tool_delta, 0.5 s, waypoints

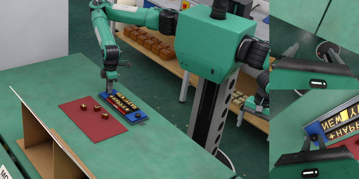R -38 1017 1648, 0 100 0, 32 0 -95, 27. L 522 821 1125, 0 100 0, -78 0 62, 110. Base. Camera 1055, 5 52 85, 100 -9 0

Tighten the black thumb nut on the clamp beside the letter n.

R499499501500500638473 L500500500 B500500500
